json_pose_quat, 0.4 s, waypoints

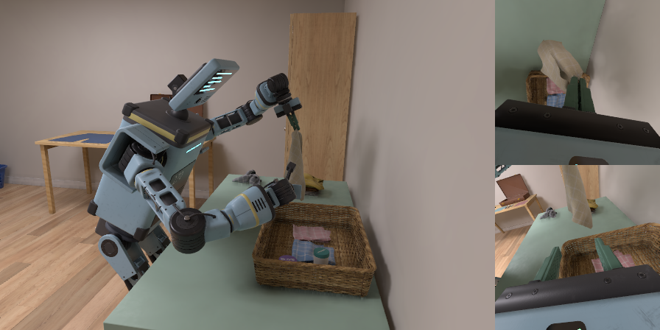R 529 -51 210, -1 96 -27, 100 1 0, 61. L 537 256 390, 42 0 -91, 91 -1 42, 2. Base. Camera 623 -1292 622, -18 95 -25, 98 19 1
{"right": {"position": [0.529, -0.051, 0.210], "rotation": [0.430, -0.560, -0.565, -0.427], "gripper": 0.061}, "left": {"position": [0.537, 0.256, 0.390], "rotation": [0.152, 0.694, 0.687, 0.155], "gripper": 0.002}, "base": [0.000, 0.000, 0.000]}

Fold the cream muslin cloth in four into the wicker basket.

{"left": {"gripper": 0.000}, "base": [-0.012, 0.004, 0.000]}
